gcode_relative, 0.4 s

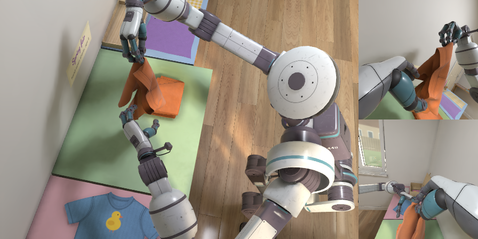R 730 -23 1280, -33 36 -87, 31 91 25, 0, tips 22 54 150, 31 70 154, 6 68 152. L 691 95 1083, -6 -90 -42, -93 20 -30, 76, tips 21 -10 153, 30 -106 155, 5 -107 155. Base. Camera 481 874 2389, 5 -52 -85, -98 -19 6

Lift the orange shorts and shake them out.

T2 G91 G1 X-1.5 Y-16.9 Z-8.0 A-0.2 B-4.4 C-2.4 S76.5
T2 M100 (index) 0.0 1.1 0.0
